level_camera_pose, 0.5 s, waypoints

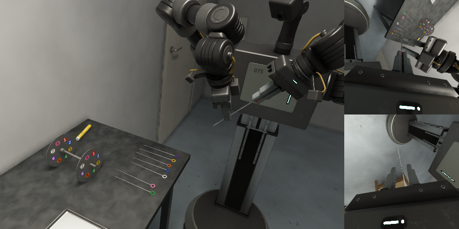R 197 349 637, 38 89 23, 16 -31 94, 29. L 262 277 604, -51 79 34, -85 -53 -3, 3. Camera 1576, 4 50 86, 100 -9 0
R549587409538589523516469594029 L566569401449579534415447497003

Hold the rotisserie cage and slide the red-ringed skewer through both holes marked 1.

R526588414538589523516469594029 L566569401449579535416447497000
